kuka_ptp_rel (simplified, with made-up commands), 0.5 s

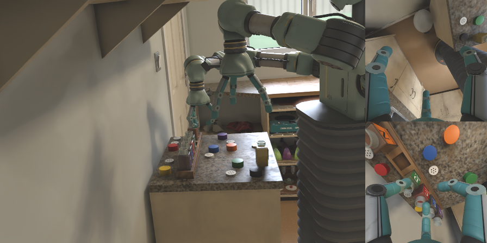R joints 98 37 -96 86 -118 109 84, 560 -223 140, 0 0 -100, -34 94 0, 56, tips 0 -42 144, 28 17 134, -29 16 134. L joints 121 40 -96 93 -111 128 -81, 483 224 317, 0 0 -100, 0 -100 0, 142, tips 0 82 147, 71 -41 147, -71 -41 147. Torso joints 370. Base. Camera 661 1161 568, -2 -96 -28, -99 5 -10

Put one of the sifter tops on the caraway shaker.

R: PTP_REL {A1 -5.45, A2 0.99, A3 0.45, A4 4.38, A5 -2.39, A6 -4.40, A7 5.71}
R: GRIP(47.4)
R: SET_thumb({thumb_x 0.0, thumb_y 4.5, thumb_z -4.0})
R: SET_index({index_x -1.6, index_y -0.7, index_z -2.1})
R: SET_middle({middle_x 2.7, middle_y -0.9, middle_z -1.8})
